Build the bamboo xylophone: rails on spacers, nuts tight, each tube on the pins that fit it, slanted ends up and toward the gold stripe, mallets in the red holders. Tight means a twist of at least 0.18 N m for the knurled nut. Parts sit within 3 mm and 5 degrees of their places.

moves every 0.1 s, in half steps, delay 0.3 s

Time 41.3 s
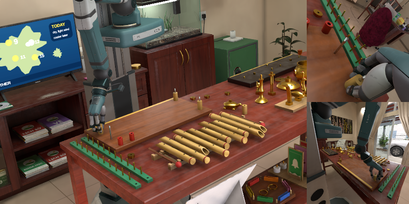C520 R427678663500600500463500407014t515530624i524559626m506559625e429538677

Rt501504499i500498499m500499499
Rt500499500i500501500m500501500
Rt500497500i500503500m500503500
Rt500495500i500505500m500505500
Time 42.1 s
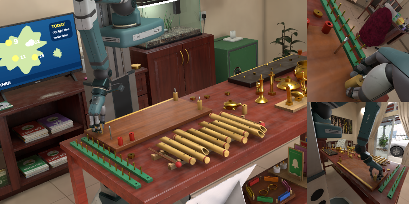C520 R427678663500600500463500407026t514525625i524566626m506566625e429538677

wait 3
R500490500
R500474500
R500450500
R504432498t500499500i500501500m500501500
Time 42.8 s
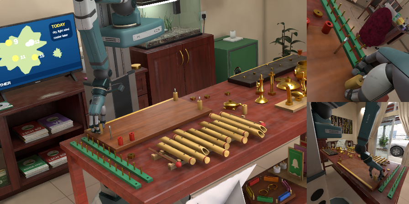C520 R427678663500600500463500407032t515523625i524570625m507570625e429537677

R521430485500492500500
R546442471500484500500
R575464454500476500500
R595486447500470500500
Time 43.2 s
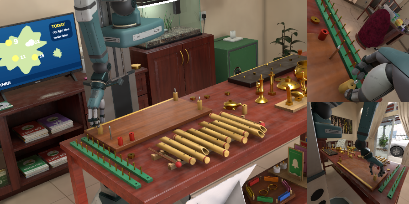C520 R428667662500600500463500407033t515523625i524570625m507571625e432525682

R607500448500468500500
R611502454500468500500
R614500462500468498500
R618498467500470498500
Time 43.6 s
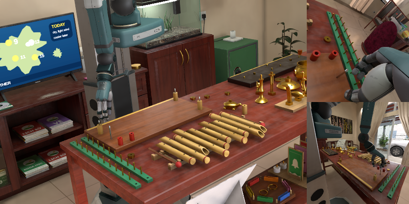C520 R443661653500600500481500402034t515522625i524571625m507571625e447520680

R622500475500470498500
R621500483500470500500
R621500489500470500500
R622500495500470500500
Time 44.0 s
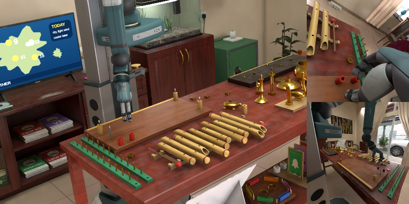C520 R466661646500600501503501400034t515522625i524571625m507571625e463520679

R622500503500470498500
R622500509498472498500
R621500517500472498500
R621500523500472500500
